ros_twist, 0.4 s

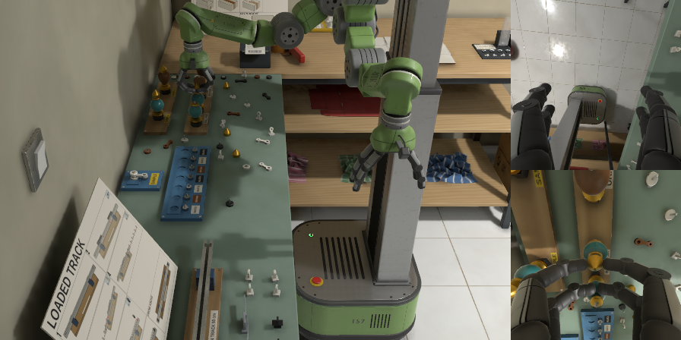R 549 -110 98, -1 0 -100, -100 0 1, 18, tips 19 -17 130, 18 16 131, -18 8 127, -18 -8 127. L 54 566 209, 0 0 -100, 100 7 0, 126, tips 18 74 147, 18 -74 147, -18 -74 147, -18 74 147. Base. Camera 348 1728 1016, 0 -83 -56, -100 0 -1

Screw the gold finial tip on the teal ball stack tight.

right_twist: {linear: {x: 0.033, y: -0.020, z: 0.000}, angular: {x: 0.00, y: 0.01, z: -2.26}}
right_gripper: {position: 0.003}
right_thumb: {thumb_x: 0.000, thumb_y: -0.005, thumb_z: 0.003}
right_index: {index_x: 0.000, index_y: 0.009, index_z: 0.003}
right_middle: {middle_x: 0.000, middle_y: 0.009, middle_z: 0.004}
right_ring: {ring_x: 0.000, ring_y: -0.009, ring_z: 0.004}
left_twist: {linear: {x: 0.000, y: 0.000, z: 0.000}, angular: {x: 0.00, y: 0.00, z: 0.00}}
left_gripper: {position: 0.126}
left_thumb: {thumb_x: 0.000, thumb_y: 0.000, thumb_z: 0.000}
left_index: {index_x: 0.000, index_y: 0.000, index_z: 0.000}
left_middle: {middle_x: 0.000, middle_y: 0.000, middle_z: 0.000}
left_ring: {ring_x: 0.000, ring_y: 0.000, ring_z: 0.000}
cmd_vel: {linear: {x: 0.000, y: 0.000}, angular: {z: 0.000}}
